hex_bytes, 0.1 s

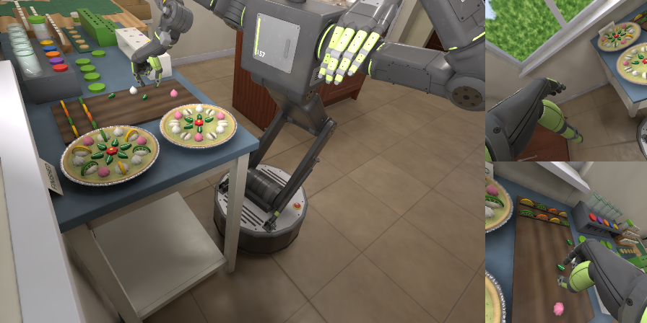R -266 403 780, 0 100 0, -100 0 -2, 14, tips 15 26 124, 15 67 125, 6 44 74, -10 41 66, -21 39 59. L 210 194 507, 0 100 0, 69 0 73, 96, tips 15 12 123, 21 -106 124, 4 -106 125, -13 -107 122, -28 -104 102. Base. Camera 1339, 5 68 74, 100 -8 0

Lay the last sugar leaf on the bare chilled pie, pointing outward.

7C685384280E800806DA48008008008008008008008008008008008008008008008017FC801800800800000800800800800800800800800800800800800800800800800800800
